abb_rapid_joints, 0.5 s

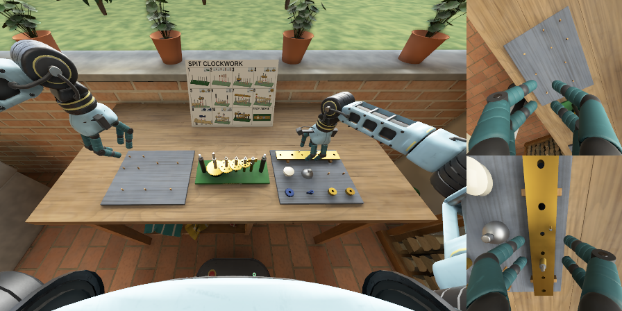R joints 81 52 -89 80 -95 82 -152, 541 -317 51, 0 0 -100, 100 0 0, 57, tips 19 -37 131, 19 37 131, -19 37 131, -19 -37 131. L joints 128 73 -117 111 -77 95 9, 425 334 211, 0 0 -100, 89 -46 0, 21, tips 19 19 131, 19 -18 131, -19 -19 131, -19 18 131. Torso joints 678. Base. Head 0 52. Camera 129 0 551, 61 0 -79, 0 -100 0
T_ROB_R: MoveAbsJ [80.6,51.8,-89.3,79.7,-94.9,82.1,-151.8], vmax, fine, tool0;
T_ROB_R: g_MoveTo 57.5;
T_ROB_R: Set_thumb [18.6,-36.8,131.0];
T_ROB_R: Set_index [18.6,36.9,131.2];
T_ROB_R: Set_middle [-18.6,36.7,130.8];
T_ROB_R: Set_ring [-18.6,-36.7,130.8];
T_ROB_L: MoveAbsJ [127.9,72.5,-117.4,110.9,-76.7,94.7,8.8], vmax, fine, tool0;
T_ROB_L: g_MoveTo 21.2;
T_ROB_L: Set_thumb [18.6,18.9,130.9];
T_ROB_L: Set_index [18.6,-18.5,131.1];
T_ROB_L: Set_middle [-18.6,-18.9,130.8];
T_ROB_L: Set_ring [-18.6,18.3,131.1];
Set_torso [678.0];
Set_base [0.0,0.0,0.0];
Set_head [0.0,52.0];

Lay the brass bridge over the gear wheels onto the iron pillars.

T_ROB_R: MoveAbsJ [79.8,51.9,-89.6,80.4,-95.3,81.3,-151.2], vmax, fine, tool0;
T_ROB_R: g_MoveTo 57.8;
T_ROB_R: Set_thumb [18.6,-37.0,131.1];
T_ROB_R: Set_index [18.6,36.7,131.1];
T_ROB_R: Set_middle [-18.6,37.4,130.6];
T_ROB_R: Set_ring [-18.6,-37.4,130.6];
T_ROB_L: g_MoveTo 21.7;
T_ROB_L: Set_thumb [18.6,19.4,130.9];
T_ROB_L: Set_index [18.6,-18.8,131.2];
T_ROB_L: Set_middle [-18.6,-18.8,130.8];
T_ROB_L: Set_ring [-18.6,17.9,131.4];
Set_base [-0.1,0.2,0.0];
